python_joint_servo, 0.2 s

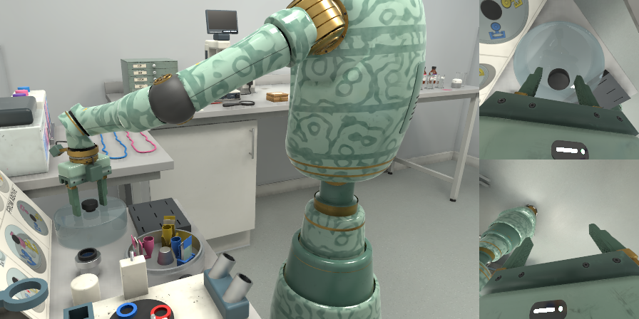R joints 84 12 85 119 52 125 6, 185 -570 290, 0 0 -100, 0 -100 0, 110. L joints 58 42 -63 56 94 -91 26, 533 411 73, 0 1 -100, -19 -98 -1, 63. Torso joints 399. Base. Camera -139 1014 483, 38 -86 -33, -91 -41 1
right.servo_j([1.473, 0.203, 1.491, 2.074, 0.900, 2.183, 0.113])
right.gripper.move(0.110)
left.servo_j([1.009, 0.738, -1.103, 0.980, 1.642, -1.581, 0.460])
left.gripper.move(0.063)
torso.move(0.399)
base.move(0.000, 0.000, 0.000)

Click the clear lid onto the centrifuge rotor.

left.servo_j([1.009, 0.737, -1.103, 0.978, 1.640, -1.579, 0.458])
